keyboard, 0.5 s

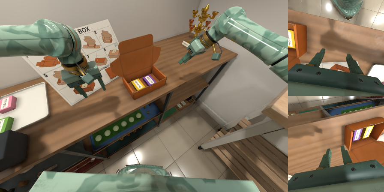R 212 309 458, -43 88 20, -77 -24 -60, 31. L -214 323 262, 0 100 2, -87 1 -50, 69. Base. Head 2 54. Camera 446, 0 81 59, 100 0 0

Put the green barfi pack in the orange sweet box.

L> a137 r1 s56 e1
